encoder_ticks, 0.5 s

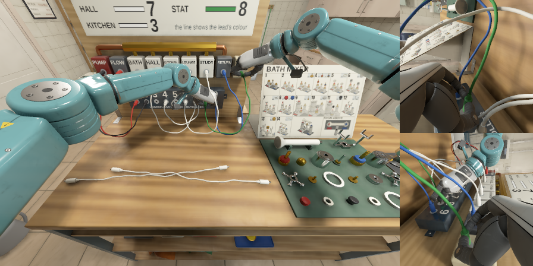R joints 118 32 -91 59 123 -51 -83, 734 -159 239, 67 7 -74, -1 100 8, 3, tips 17 34 107, 18 58 108, 7 45 63. L joints 111 6 -101 50 110 -38 -68, 734 -25 111, 65 3 -76, 4 100 7, 3, tips 18 -34 107, 18 -58 108, 7 -45 62. Torso joints 201. Base. Head 0 41. Camera 198 0 412, 75 0 -66, 0 -100 0
3391,2412,1018,2715,3445,1469,1103,3,17,34,107,18,58,108,7,45,63,3307,2116,898,2623,3297,1620,1273,3,18,-34,107,18,-58,108,7,-45,62,201,0,0,2048,2049,2518

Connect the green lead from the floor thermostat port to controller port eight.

3379,2379,1033,2642,3456,1446,1064,0,20,56,93,23,38,94,7,45,63,3285,2085,929,2538,3319,1591,1206,0,21,-57,92,23,-37,94,7,-45,62,201,0,0,2048,2049,2518
